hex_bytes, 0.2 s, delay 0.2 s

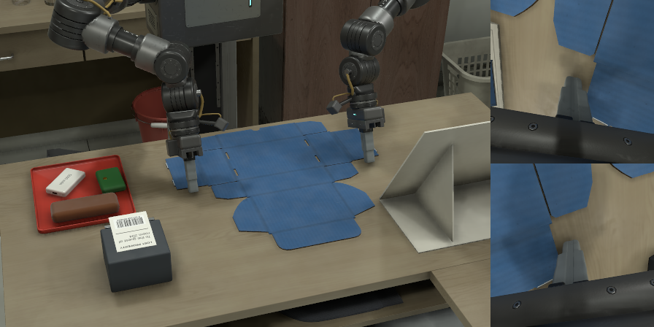R -123 1030 1467, 12 90 -42, 25 -44 -86, 0. L 290 1030 1587, 13 89 -43, -25 45 86, 0. Base. Camera 1045, 0 55 83, 100 0 0

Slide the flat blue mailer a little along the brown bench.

80072578E800800800FD48008D5782800800800FFF800800800
